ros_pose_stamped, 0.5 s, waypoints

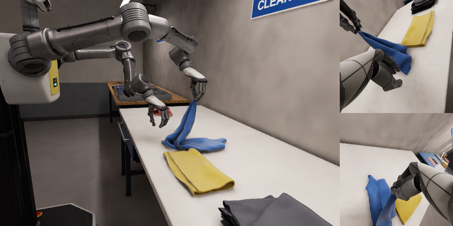R 772 -231 1058, 1 0 -100, 57 -82 0, 0, tips 17 41 134, 23 49 134, 5 54 136, -11 52 132. L 598 -139 909, 0 0 -100, -75 66 0, 24, tips 15 -32 134, 24 -72 135, 6 -73 135, -11 -73 131. Base. Camera 310 -1114 1227, 33 91 -24, 94 -33 3
right_pose: {position: {x: 0.7725, y: -0.2308, z: 1.0583}, orientation: {x: 0.954, y: 0.300, z: 0.002, w: 0.001}}
right_gripper: {position: 0.0000}
right_thumb: {thumb_x: 0.0170, thumb_y: 0.0414, thumb_z: 0.1339}
right_index: {index_x: 0.0234, index_y: 0.0494, index_z: 0.1341}
right_middle: {middle_x: 0.0052, middle_y: 0.0541, middle_z: 0.1359}
right_ring: {ring_x: -0.0112, ring_y: 0.0516, ring_z: 0.1316}
left_pose: {position: {x: 0.5981, y: -0.1391, z: 0.9087}, orientation: {x: -0.411, y: 0.912, z: 0.001, w: 0.002}}
left_gripper: {position: 0.0244}
left_thumb: {thumb_x: 0.0155, thumb_y: -0.0317, thumb_z: 0.1337}
left_index: {index_x: 0.0245, index_y: -0.0718, index_z: 0.1350}
left_middle: {middle_x: 0.0064, middle_y: -0.0728, middle_z: 0.1349}
left_ring: {ring_x: -0.0112, ring_y: -0.0730, ring_z: 0.1312}
base: {forward: 0.0000, left: 0.0000, turn_left: 0.000}

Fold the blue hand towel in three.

right_pose: {position: {x: 0.7725, y: -0.2312, z: 1.0582}, orientation: {x: 0.954, y: 0.301, z: 0.005, w: 0.001}}
right_thumb: {thumb_x: 0.0200, thumb_y: 0.0692, thumb_z: 0.1209}
right_index: {index_x: 0.0196, index_y: 0.0355, index_z: 0.1274}
right_middle: {middle_x: 0.0054, middle_y: 0.0437, middle_z: 0.1302}
right_ring: {ring_x: -0.0111, ring_y: 0.0518, ring_z: 0.1308}
left_pose: {position: {x: 0.6163, y: -0.1642, z: 0.8859}, orientation: {x: -0.363, y: 0.932, z: -0.001, w: 0.002}}
left_gripper: {position: 0.0278}
left_thumb: {thumb_x: 0.0150, thumb_y: -0.0291, thumb_z: 0.1341}
left_index: {index_x: 0.0243, index_y: -0.0715, index_z: 0.1348}
left_middle: {middle_x: 0.0063, middle_y: -0.0743, middle_z: 0.1353}
left_ring: {ring_x: -0.0112, ring_y: -0.0729, ring_z: 0.1313}
base: {forward: 0.0001, left: 0.0001, turn_left: 0.000}
